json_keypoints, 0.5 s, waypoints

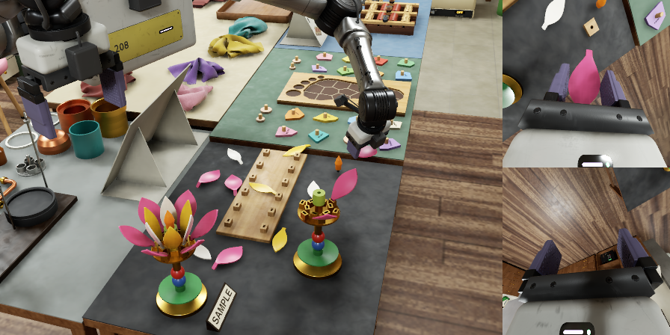R 468 -388 650, 0 0 -100, 0 100 0, 94. L 412 391 199, -35 27 -90, 31 94 17, 52. Base. Camera 1073 -701 975, -58 60 -55, 74 68 -5
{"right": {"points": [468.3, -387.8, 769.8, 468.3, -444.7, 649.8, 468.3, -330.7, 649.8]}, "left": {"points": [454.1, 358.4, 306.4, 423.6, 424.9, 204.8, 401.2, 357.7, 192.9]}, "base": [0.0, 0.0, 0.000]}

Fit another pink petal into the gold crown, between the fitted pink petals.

{"right": {"points": [468.4, -387.8, 769.9, 468.4, -444.8, 649.9, 468.4, -330.8, 649.9]}, "left": {"points": [482.7, 238.0, 407.6, 472.1, 287.6, 294.0, 475.4, 222.6, 284.3]}, "base": [-0.1, -0.2, 0.000]}
